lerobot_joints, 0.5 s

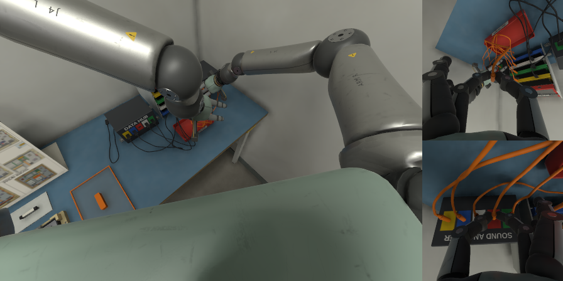R joints 90 26 -121 73 -22 -3 17, 753 -106 67, 52 35 -78, -56 83 -1, 3, tips 0 -8 145, 23 77 145, 0 12 147, -23 81 144. L joints 119 7 -107 127 -69 -18 104, 467 -41 241, 54 -16 -82, 28 96 -1, 3, tips 0 12 144, 23 -78 145, 0 -8 146, -23 -84 143. Torso joints 790. Base. Camera 119 -14 658, 47 -9 -88, -19 -98 0
{"right_j1.pos": 89.8, "right_j2.pos": 26.4, "right_j3.pos": -121.2, "right_j4.pos": 73.4, "right_j5.pos": -22.4, "right_j6.pos": -3.3, "right_j7.pos": 16.6, "right_grip.pos": 2, "right_thumb_x.pos": 0.0, "right_thumb_y.pos": -8.3, "right_thumb_z.pos": 144.6, "right_index_x.pos": 23.0, "right_index_y.pos": 77.2, "right_index_z.pos": 145.5, "right_middle_x.pos": 0.0, "right_middle_y.pos": 12.0, "right_middle_z.pos": 146.7, "right_ring_x.pos": -23.0, "right_ring_y.pos": 81.2, "right_ring_z.pos": 144.0, "left_j1.pos": 119.4, "left_j2.pos": 6.9, "left_j3.pos": -107.4, "left_j4.pos": 127.0, "left_j5.pos": -69.2, "left_j6.pos": -18.4, "left_j7.pos": 103.5, "left_grip.pos": 2, "left_thumb_x.pos": 0.0, "left_thumb_y.pos": 12.0, "left_thumb_z.pos": 143.9, "left_index_x.pos": 23.0, "left_index_y.pos": -77.9, "left_index_z.pos": 145.1, "left_middle_x.pos": 0.0, "left_middle_y.pos": -8.4, "left_middle_z.pos": 145.9, "left_ring_x.pos": -23.0, "left_ring_y.pos": -83.8, "left_ring_z.pos": 143.2, "t1.pos": 790.2, "forward.pos": 0.0, "left.pos": 0.0, "turn_left.pos": 0.0}

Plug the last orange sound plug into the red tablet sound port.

{"right_j1.pos": 89.5, "right_j2.pos": 26.2, "right_j3.pos": -121.2, "right_j4.pos": 73.0, "right_j5.pos": -22.1, "right_j6.pos": -3.3, "right_j7.pos": 16.4, "right_grip.pos": 4, "right_thumb_x.pos": 0.0, "right_thumb_y.pos": -9.3, "right_thumb_z.pos": 144.5, "right_index_x.pos": 23.0, "right_index_y.pos": 77.1, "right_index_z.pos": 145.5, "right_middle_x.pos": 0.0, "right_middle_y.pos": 13.1, "right_middle_z.pos": 146.7, "right_ring_x.pos": -23.0, "right_ring_y.pos": 80.9, "right_ring_z.pos": 144.2, "left_j1.pos": 119.4, "left_j2.pos": 7.0, "left_j3.pos": -107.3, "left_j4.pos": 127.0, "left_j5.pos": -69.3, "left_j6.pos": -18.4, "left_j7.pos": 103.5, "left_grip.pos": 0, "left_thumb_x.pos": 0.0, "left_thumb_y.pos": -0.4, "left_thumb_z.pos": 138.0, "left_index_x.pos": 23.0, "left_index_y.pos": -78.4, "left_index_z.pos": 144.8, "left_middle_x.pos": 0.0, "left_middle_y.pos": 12.2, "left_middle_z.pos": 135.0, "left_ring_x.pos": -23.0, "left_ring_y.pos": -88.0, "left_ring_z.pos": 140.4, "t1.pos": 790.2, "forward.pos": 0.0, "left.pos": 0.0, "turn_left.pos": 0.0}
